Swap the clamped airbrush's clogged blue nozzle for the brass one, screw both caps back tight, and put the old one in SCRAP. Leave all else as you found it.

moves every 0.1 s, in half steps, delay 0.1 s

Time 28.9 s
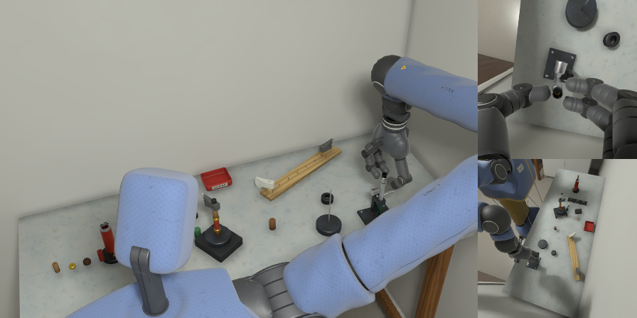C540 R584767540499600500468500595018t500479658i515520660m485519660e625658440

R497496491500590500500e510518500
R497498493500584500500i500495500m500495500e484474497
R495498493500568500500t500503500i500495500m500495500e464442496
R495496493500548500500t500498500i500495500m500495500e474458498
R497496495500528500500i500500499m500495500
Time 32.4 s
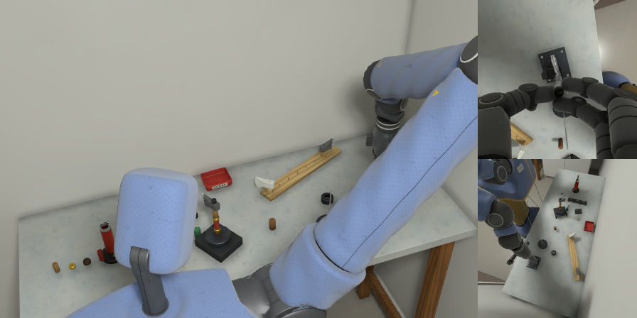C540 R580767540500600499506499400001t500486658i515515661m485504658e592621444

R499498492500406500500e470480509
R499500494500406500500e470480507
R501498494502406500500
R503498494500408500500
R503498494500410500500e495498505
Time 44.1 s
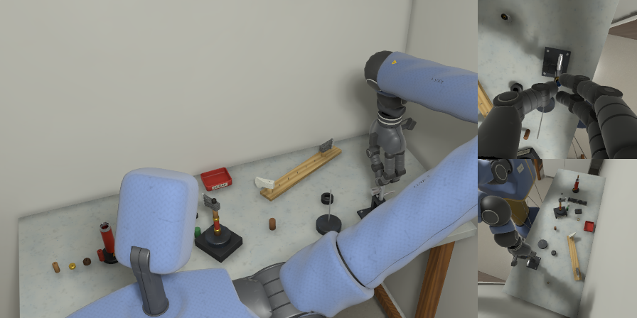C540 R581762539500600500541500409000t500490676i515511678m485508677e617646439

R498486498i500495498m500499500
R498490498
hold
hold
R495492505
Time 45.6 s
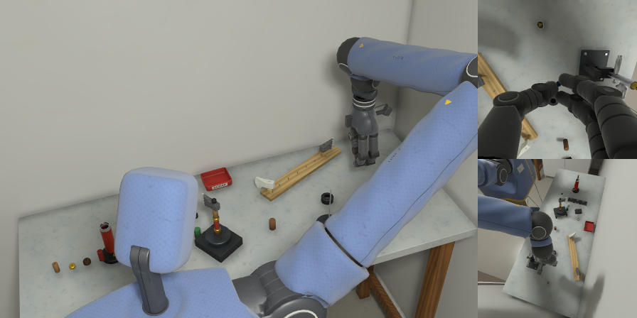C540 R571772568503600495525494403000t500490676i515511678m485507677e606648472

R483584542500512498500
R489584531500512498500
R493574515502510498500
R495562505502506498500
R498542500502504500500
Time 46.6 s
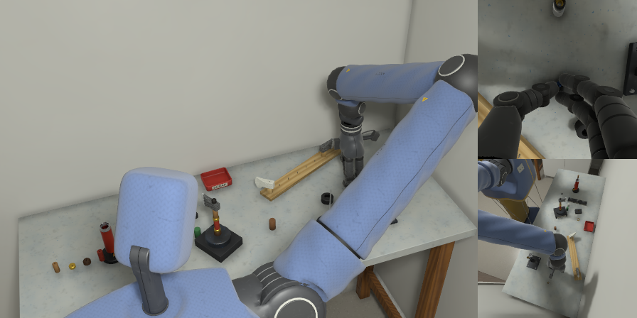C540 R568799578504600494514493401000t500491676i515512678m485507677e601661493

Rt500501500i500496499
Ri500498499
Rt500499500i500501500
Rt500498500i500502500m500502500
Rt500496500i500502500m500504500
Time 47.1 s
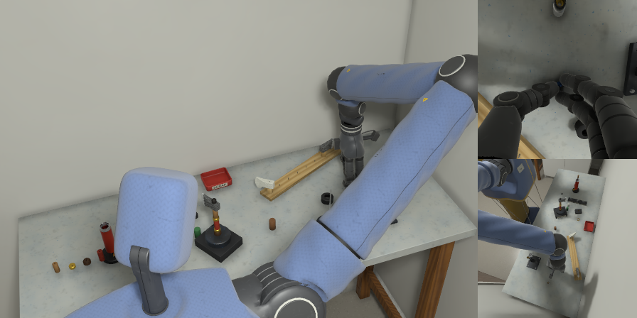C540 R568799578504600494514493401000t500491675i515513679m485507677e602661492

Rt500495500i500503499m500505500
Rt500489501i500507499m500509500
Rt500487502i500508500m500507501
Rt500486503i500503500m500507501
Rt500488504m500503501
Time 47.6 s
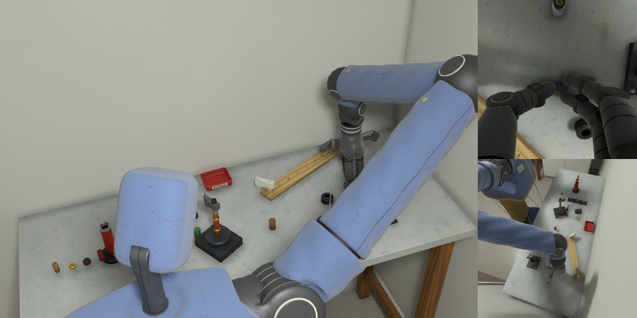C540 R568800578504600494514493401012t500484674i515520678m485516678e602662493

Rt500489503i500498500
R500492498506500503500t500490503
R501482496511500508500t500491503
R501460494509500506500t500498502
R499438496506500503500t500505500
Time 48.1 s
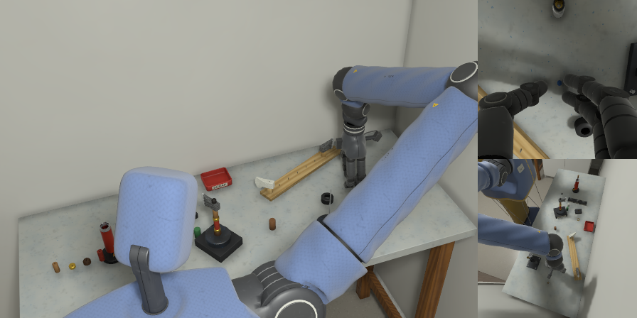C540 R568797578501600499514499401023t500473678i515519678m485518678e606663488

R496430497t500507499
R496432497
R498446498t500503499
R500462498
R500480498
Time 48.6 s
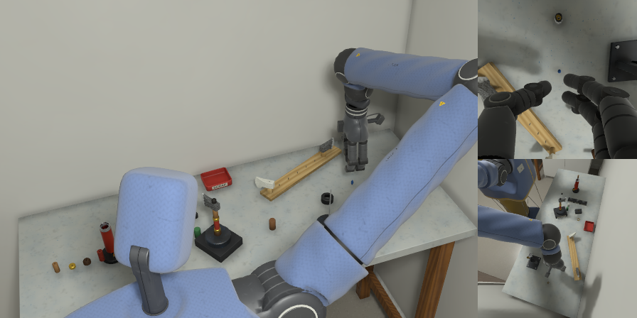C540 R567781578500600500514500401017t500479677i515519678m485518678e606656481

hold
hold
hold
hold
Rt500495502i500506502m500506502
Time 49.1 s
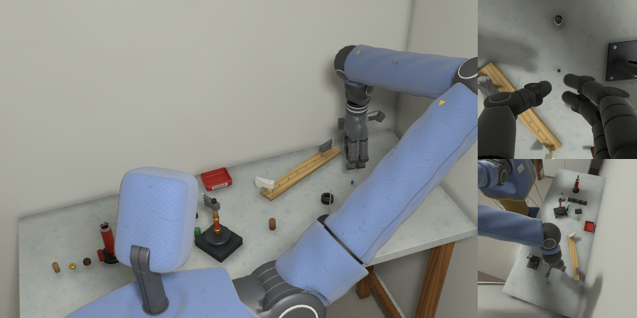C540 R568780578500600500514500401016t500480677i515519678m485518678e606655481

Rt500475507i500525506m500526506
Rt500452506i500545505m500548505
Rt500443500i500560499m500555500
Rt500452493i500545495m500548494
Ri500530494
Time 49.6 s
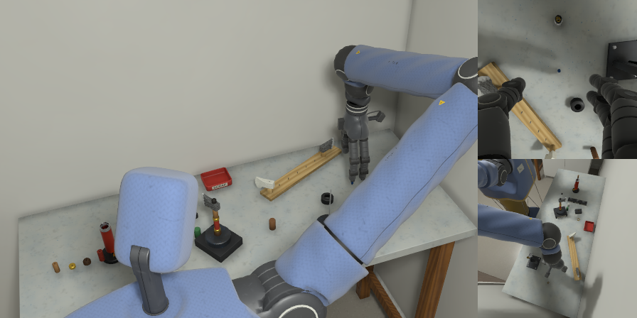C540 R568780578500600500514500401134t500420681i515578682m485576682e606655481

Rt500487495m500514496
hold
Rt500500499i500500499m500500499
R489494494t500510500i500490500m500491500
R477492492t500513500i500489500m500489500
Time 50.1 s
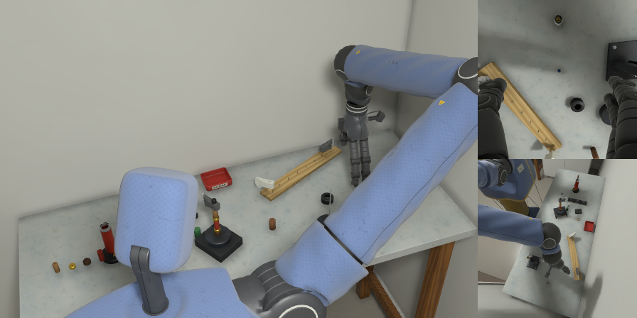C540 R567780578500600500514500401152t500409676i515589678m485589678e606655481

R462488488t500512500i500489500m500489500
R446484485t500509499i500490499m500490499
R428480480500498500500t500506500i500490499m500490499
R413474475t500505500i500490500m500490500
R397468471t500506500i500488500m500488500e470482519
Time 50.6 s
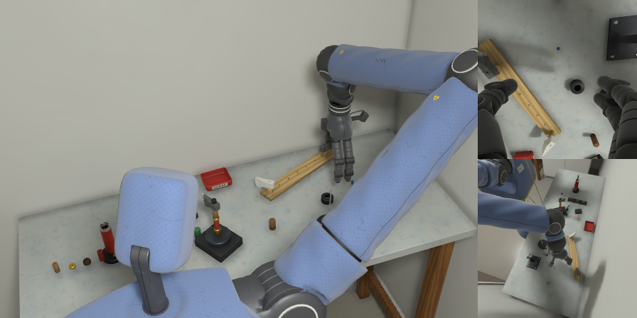C540 R553777574500600500515500401122t500426677i515570678m485570678e602652482

R387464469t500507500i500488500m500488500e464478522
R384462469t500508500i500489500m500489500e458474523
R384460469t500508500i500488500m500488500e454472523
R384458469500498502500t500508500i500488500m500488500e452472522
R384460469t500508500i500488495m500488495e447472524
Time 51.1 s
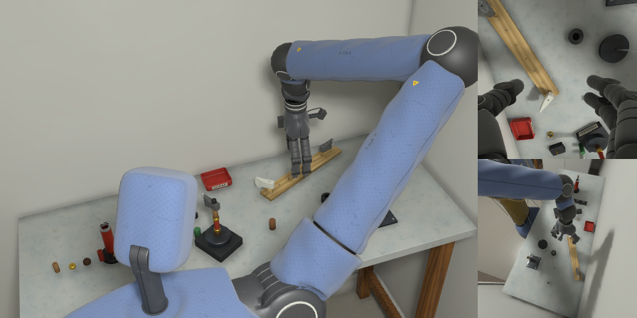C540 R522767566501600500515500401094t500437677i515553678m485553678e591643487

R382460468t500509500i500488489m500488489e455486529
R382462468t500509500i500487483m500487483e461502538
R382468468t500510499i500489487m500489487e462512546
R380472468t500512492i500490493m500490493e455512551
R380480468498498502500t500512487i500490498m500490498e442500547
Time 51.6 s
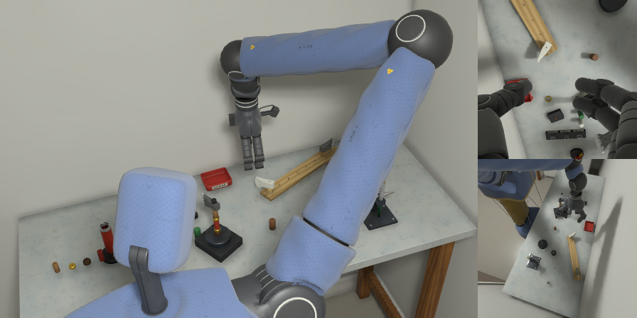C540 R490758558501600501515501401060t500451676i515533661m485533661e576638495

R378490468t500512484i500488499m500488499e426490543
R382508468t500511489i500494500m500494500
R389528472t500509495i500495500m500495500
R407552476t500507499i500496500m500496500
R422574479t500505500e449542565
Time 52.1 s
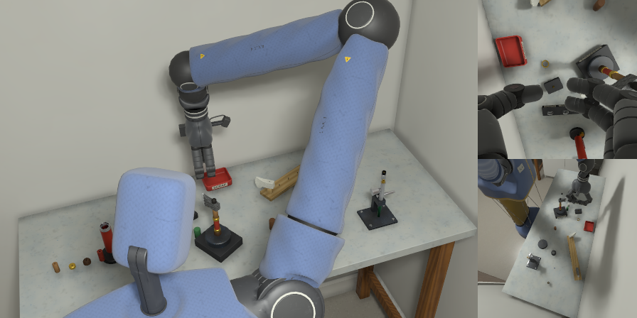C540 R459761550502600500516500401030t500469659i515521660m485521660e554635507

R444588485t500506500e472568574
R465596492499498504500t500507500e484580574
R481586495e501586567
R489568494t500500499e509584556
R495550495t500501498i500498499m500498499e506558537
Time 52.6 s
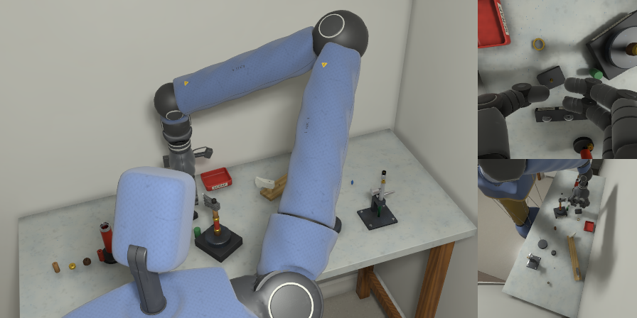C540 R447785548501600499517499401018t500478659i515518660m485518660e544651525

R496538497t500500499i500499500m500499500e500534522
R498522498t500503499i500499499m500499499
Rt500502501i500501500m500501500
Rt500502501
hold
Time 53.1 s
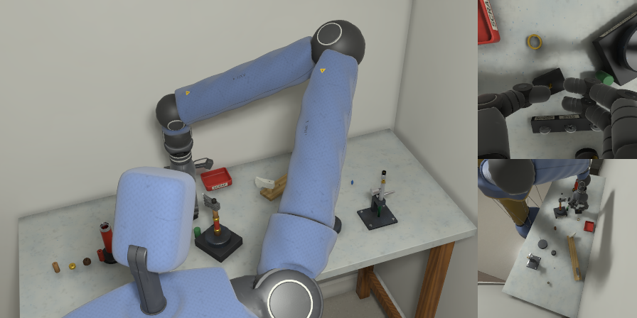C540 R447792548500600500517500402016t500479658i515518660m485518659e543659530

hold
R492502501500484500500
R483508503500460500500e482506509
R479518505502452500500e481524519
R481530505502456500500e490540527
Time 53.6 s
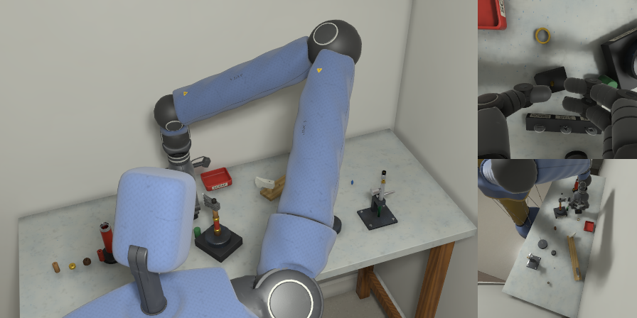C540 R445794549500600500536500407016t500480659i515518660m485518660e541659531

R489534502500470500500e494540523
R496526499e499530516
R498512498
hold
R501502496
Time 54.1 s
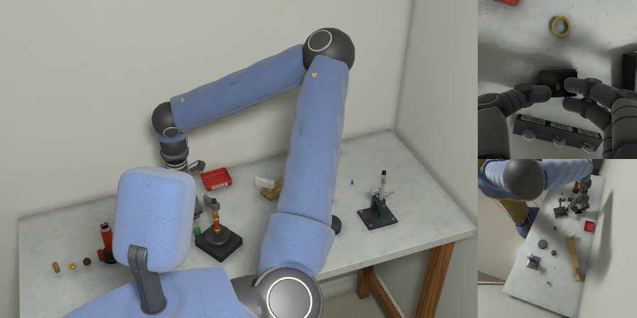C540 R443800550500600500552500414016t500480658i515518660m485518660e539666535

hold
Ri500501501
R501500496
R501496496
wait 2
Rt500502500i500498500m500499500
Rt500505500i500495500m500496500
hold
Rt500504500i500495500m500496500
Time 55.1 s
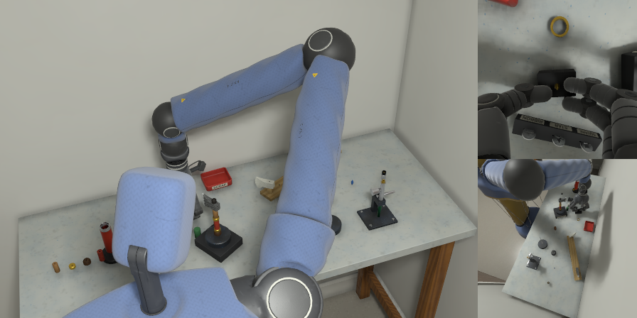C540 R443800549500600500552500414013t500482659i515517660m485517660e539666535

Rt500503500i500495500m500496500
Rt500503500i500495500m500496500
Rt500504500i500495500m500496500
Rt500504500i500496500m500496500
Rt500499500i500499500m500496501
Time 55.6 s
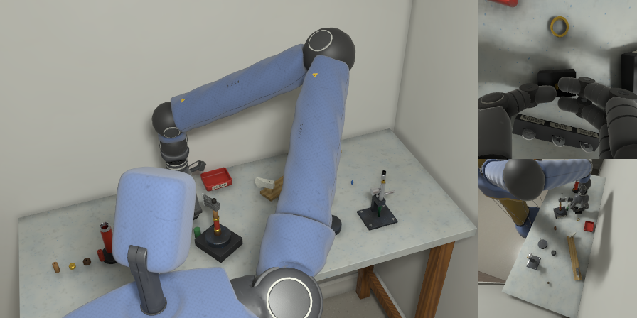C540 R443800549500600500551500414001t500487659i515510660m485511660e539666535

Rt500501499i500498499m500500499
Rt500502498i500497498
R498496498m500501499
R498494498t500503498m500499500
R498492498
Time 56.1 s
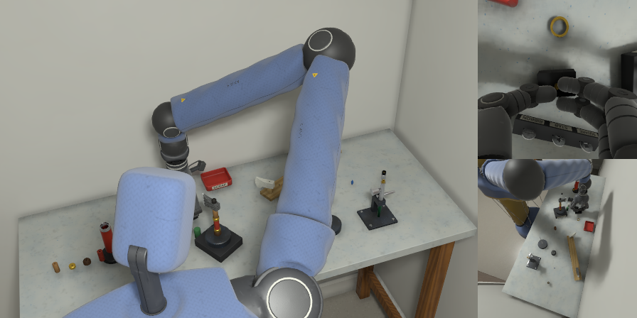C540 R443800549500600500551500414000t500487659i515510660m485509659e539666535

R498490498
R500490498
R500488498
R498488498
R498486498
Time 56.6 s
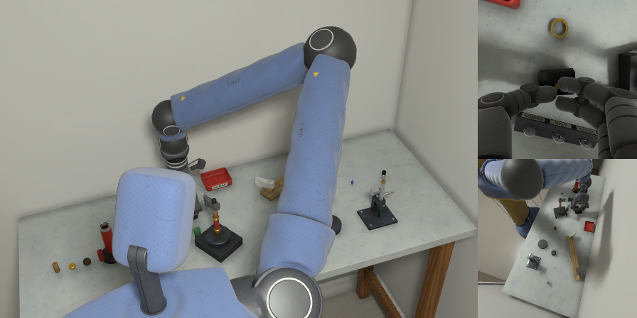C540 R443798549500600500551500414000t500488659i515510661m485508659e540664534

R498490498
R498494498
hold
hold
R501482496
R501464496
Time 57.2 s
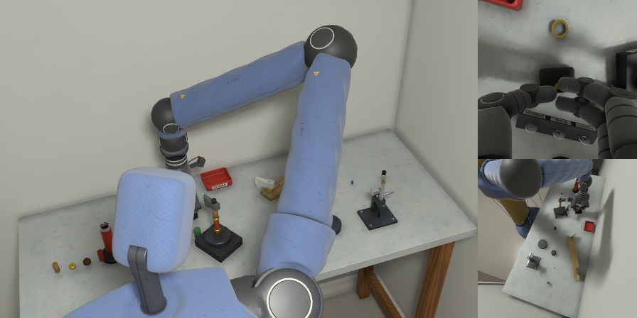C540 R443797549500600500551500414000t500488659i515510661m485508659e540663534

R503444496e519480485
R509430497e526474478
R523410496e538464464
R539394494500498500500e554458452
R564392492e572460443
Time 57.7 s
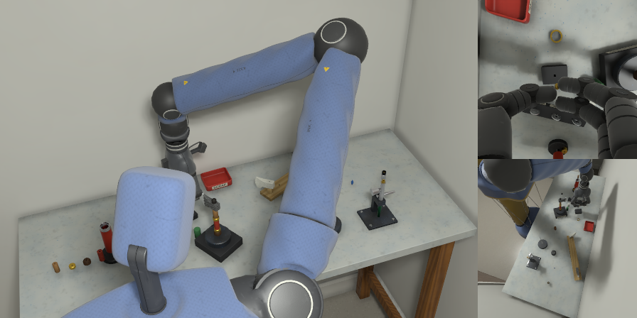C540 R446781549500600500551500414000t500488659i515510661m485508659e546656527

R584398492500498498500e585470437
R601414488e596484435
R613430488e602496436
R621446490498498498500e606510436
R628460489e606524436
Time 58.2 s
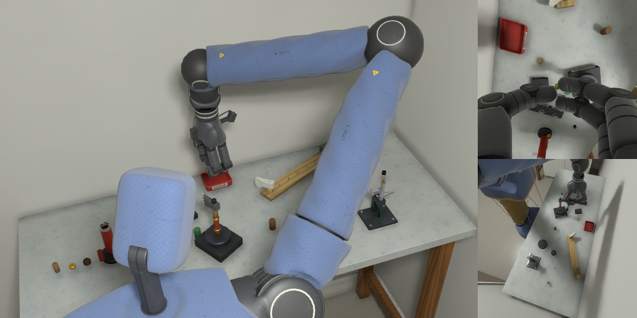C540 R470755547499600501553501415000t500488659i515510661m485508659e572649509

R630470487e606536436
R630480487e601542438
R618490487501498496500e583532439
R603494489e563512435
R595498489e552500432
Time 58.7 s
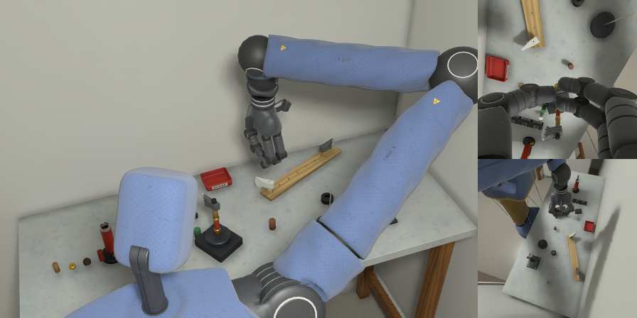C540 R505749544498600500554501416000t500488659i515510661m485508659e600658491

R593500491e546500431
R593504491e544502432
R595506491501498496500e542504432
R597510490e540506432
R599512490e537508433
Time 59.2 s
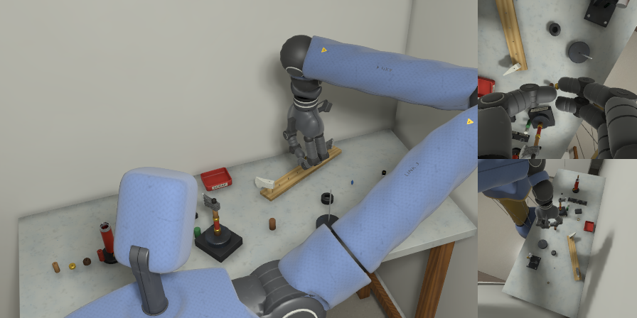C540 R531750542499600500555501416000t500488659i515510661m485508659e614659471

R599512490t500502499i500496498e535510435
R601516488e526498431
R601520488500498498500e506470424
R605524489e483436418
R605528489e466420425
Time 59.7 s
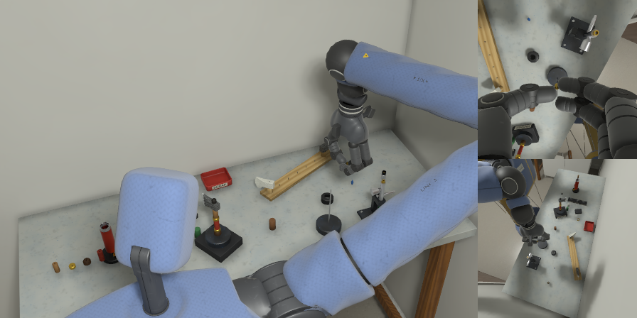C540 R558755540499600500556501417000t500487659i515510660m485508659e622658451

R591528491501500496500e480452448
R572526492e503496472
R545526495e512514488
R519520497
R503508496
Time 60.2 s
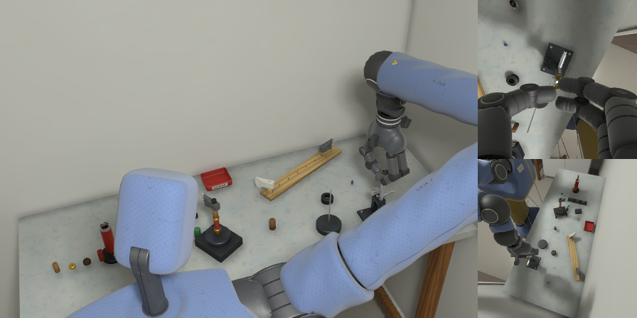C540 R580763538499600499556500417000t500487659i515510660m485508659e619649439

R498500498
hold
hold
hold
R498500498
hold
